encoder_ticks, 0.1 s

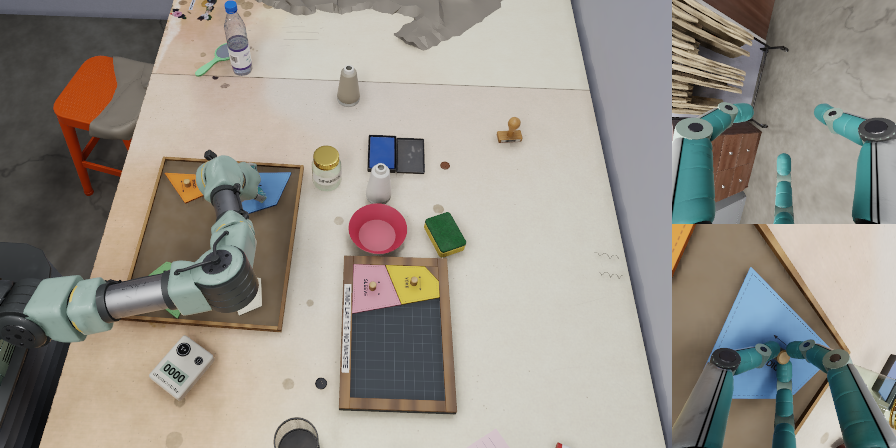R joints -18 104 5 110 -119 57 -91, 481 -528 782, 52 -11 -85, 24 -93 26, 11, tips 0 -14 146, 10 6 146, -13 8 146. L joints 61 0 48 138 -8 -128 69, 343 568 889, 28 74 -61, 70 -59 -40, 73, tips 0 45 146, 39 -22 146, -39 -22 146. Torso joints 158. Base. Camera -346 -798 1987, 52 4 -85, 7 -100 -1
1848,3226,2109,3295,691,2692,1009,11,0,-14,146,10,6,146,-13,8,146,2742,2048,2596,3616,1952,594,2837,73,0,45,146,39,-22,146,-39,-22,146,158,0,0,2048

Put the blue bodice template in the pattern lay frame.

1921,3252,2092,3289,743,2739,962,0,0,-5,142,-2,-1,139,0,0,139,2742,2048,2598,3616,1952,594,2837,73,0,45,146,39,-22,146,-39,-22,146,158,0,0,2048
